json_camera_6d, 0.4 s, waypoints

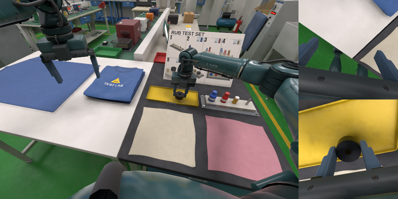R 163 -29 661, 0 72 70, 98 14 -15, 45. L -236 -77 415, 0 72 69, 97 -17 18, 110. Base. Camera 1280, 0 -72 -69
{"right": {"position": [0.163, -0.029, 0.661], "rotation": [0.207, -0.683, 0.701, 0.978, 0.144, -0.150], "gripper": 0.045}, "left": {"position": [-0.236, -0.077, 0.415], "rotation": [-0.251, -0.670, 0.699, 0.968, -0.174, 0.181], "gripper": 0.110}, "base": [0.000, 0.000, 0.000]}

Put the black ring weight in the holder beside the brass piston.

{"right": {"position": [0.203, -0.076, 0.606], "rotation": [0.219, -0.676, 0.704, 0.976, 0.154, -0.156], "gripper": 0.035}, "left": {"position": [-0.236, -0.077, 0.415], "rotation": [-0.252, -0.670, 0.698, 0.968, -0.174, 0.182], "gripper": 0.110}, "base": [-0.001, 0.000, 0.000]}
